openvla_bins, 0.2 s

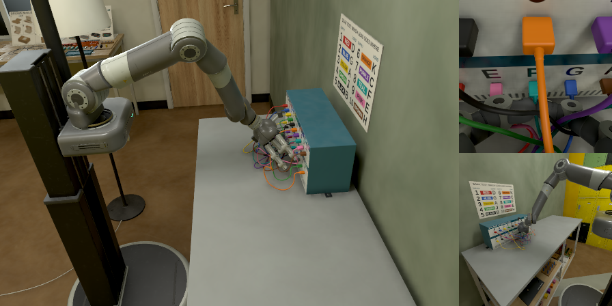R 246 -19 1490, 77 54 33, -5 57 -82, 0, tips 0 -12 157, 30 116 164, 0 9 160, -30 111 167. Base. Camera 893, -5 -83 -55

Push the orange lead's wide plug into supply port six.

126 128 127 128 128 128 0 128 128 128 128 127 129 128 128 128 128 128 128 128 128 128
